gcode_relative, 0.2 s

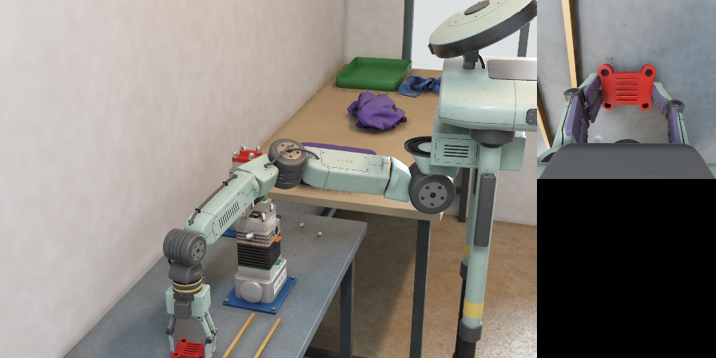R 703 442 26, 0 5 -100, 100 2 0, 71. Base. Camera 188 1638 992, 24 -88 -40, -97 -25 -3

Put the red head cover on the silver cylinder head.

G91 G1 X-2.5 Y-9.8 Z27.6 A0.0 B0.0 C5.0 S59.8
